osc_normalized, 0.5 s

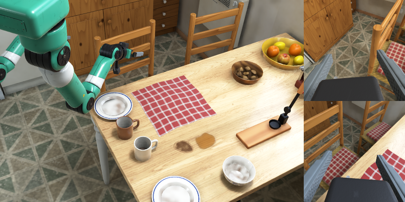R 536 -200 261, 84 0 -54, 0 -100 0, 80. L 535 199 233, 84 0 -54, 0 -100 0, 80. Base. Camera -589 -755 1190, 66 26 -71, 39 -92 3

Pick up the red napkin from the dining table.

[0.000, 0.000, 0.000, 0.000, 0.000, 0.000, -1.00, 0.000, 0.000, 0.000, 0.000, 0.000, 0.000, -1.00, -0.227, -0.544, 0.406]
